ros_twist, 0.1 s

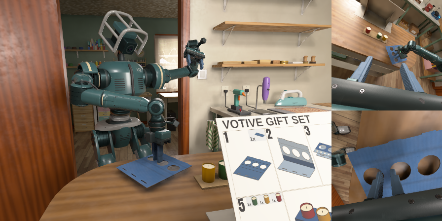R 543 -99 31, 0 0 -100, 99 11 0, 17. L 392 254 405, 63 -51 -59, -41 -86 31, 63. Base. Camera 1169 -511 362, -79 58 -18, 59 81 -1

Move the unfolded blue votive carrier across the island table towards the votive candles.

right_twist: {linear: {x: -0.009, y: 0.134, z: 0.003}, angular: {x: 0.00, y: 0.01, z: -0.70}}
right_gripper: {position: 0.013}
left_twist: {linear: {x: 0.033, y: 0.110, z: -0.002}, angular: {x: -0.70, y: -0.02, z: -0.22}}
left_gripper: {position: 0.034}
cmd_vel: {linear: {x: 0.000, y: 0.000}, angular: {z: 0.00}}
